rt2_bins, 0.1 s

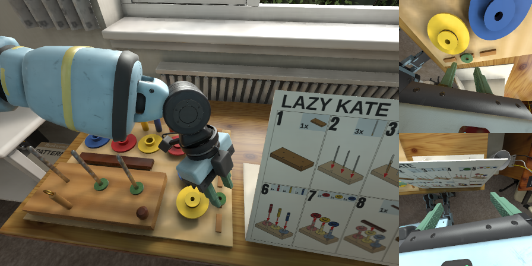R 320 -418 342, 0 0 -100, 0 -100 0, 110. L 401 -59 56, -26 -33 -91, 77 -64 0, 40. Base. Head -3 46. Camera 241 -4 408, 69 -3 -72, -5 -100 0

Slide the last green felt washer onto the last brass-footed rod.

0 128 128 128 128 128 128 0 128 128 122 128 128 128 161 128 128 128 128 128
